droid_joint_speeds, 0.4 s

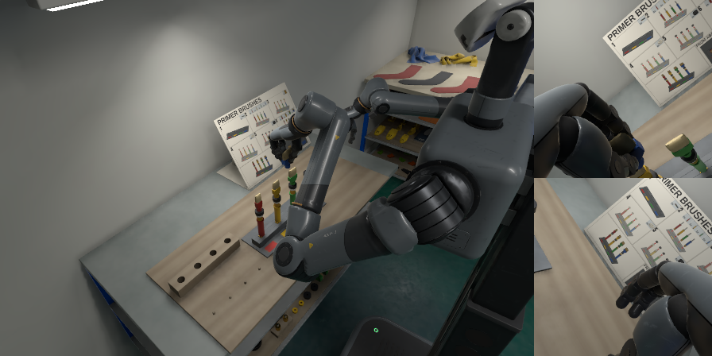R joints -11 64 0 133 54 -63 17, 476 -311 174, 1 0 -100, 94 34 0, 55, tips 16 10 124, 27 82 125, 6 82 124, -13 40 67. L joints 40 25 -39 130 22 -113 56, 490 33 295, 0 0 -100, -99 12 0, 7, tips 17 -34 123, 25 -58 124, 6 -57 124, -13 -42 56. Torso joints 751. Camera 38 711 875, 48 -61 -63, -81 -58 -6

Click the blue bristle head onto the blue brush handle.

[0.00, 0.00, 0.00, 0.00, 0.00, 0.00, 0.00, 0.43, 0.000, 0.000, 0.000, 0.000, 0.000, 0.000, 0.000, 0.000, 0.000, 0.000, 0.000, 0.000, 0.48, -0.38, -0.34, -0.46, 0.00, -0.03, 0.35, 1.00, 0.000, 0.000, 0.000, 0.000, 0.000, 0.000, 0.000, 0.000, 0.000, 0.000, 0.000, 0.000, 0.001]
